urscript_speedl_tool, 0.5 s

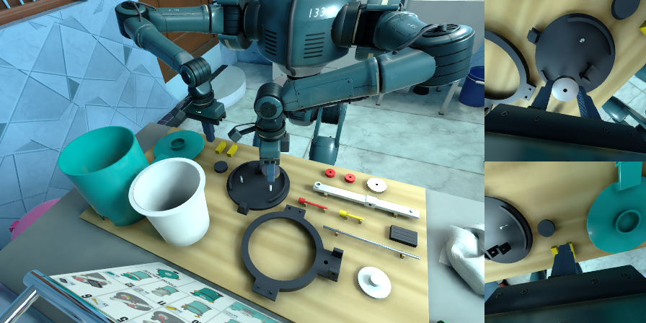R -141 482 611, 0 100 -1, -88 0 47, 0. L 34 494 469, 0 100 0, 12 0 99, 46. Base. Camera 583, -6 70 72, 100 9 0

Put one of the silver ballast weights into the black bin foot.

speedl(in_tool([-0.004, 0.004, 0.000, 0.00, 0.00, 0.00]), a=5) # right
rq_move(254) # right
speedl(in_tool([0.159, 0.034, 0.043, -0.01, 0.00, -0.33]), a=5) # left
rq_move(171) # left
set_base([0.000, 0.000, 0.000])
